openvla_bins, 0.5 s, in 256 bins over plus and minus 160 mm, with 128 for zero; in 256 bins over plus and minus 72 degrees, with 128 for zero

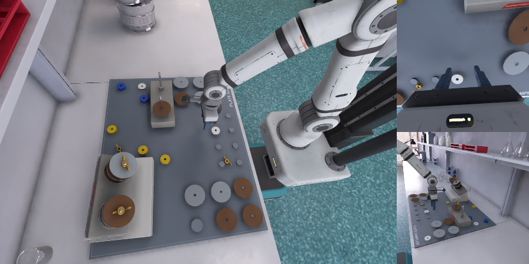R 28 -45 746, -11 44 89, -12 -89 43, 53. Base. Camera 710, 10 -45 -89

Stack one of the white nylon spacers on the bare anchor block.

165 144 137 128 128 128 124 128 128 128
